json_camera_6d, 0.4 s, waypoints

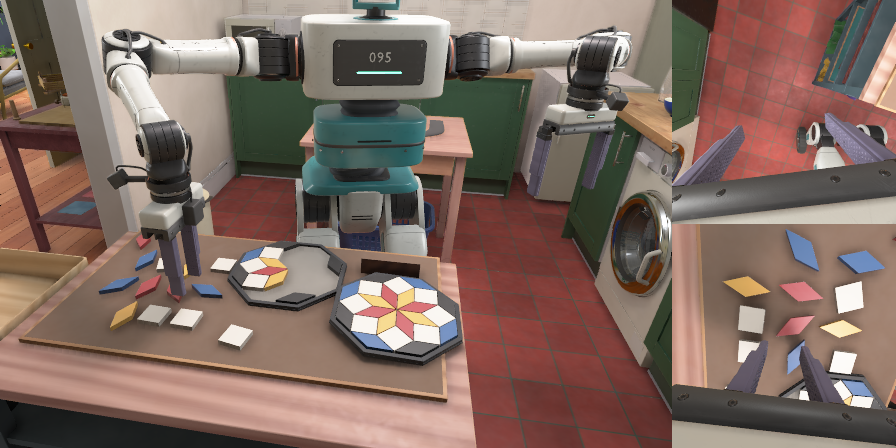R -272 99 836, -1 88 48, 20 -47 86, 51. L 470 -80 958, -2 88 47, -96 12 -27, 128. Base. Camera 545, 1 -88 -48
{"right": {"position": [-0.272, 0.099, 0.836], "rotation": [-0.980, -0.104, 0.168, 0.197, -0.468, 0.862], "gripper": 0.051}, "left": {"position": [0.470, -0.080, 0.958], "rotation": [0.293, 0.457, -0.840, -0.956, 0.124, -0.266], "gripper": 0.128}, "base": [0.000, 0.000, 0.000]}

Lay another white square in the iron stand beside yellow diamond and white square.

{"right": {"position": [-0.320, 0.138, 0.798], "rotation": [-0.975, -0.115, 0.188, 0.220, -0.461, 0.860], "gripper": 0.051}, "left": {"position": [0.470, -0.080, 0.957], "rotation": [0.293, 0.458, -0.840, -0.956, 0.124, -0.266], "gripper": 0.128}, "base": [0.000, 0.000, 0.000]}
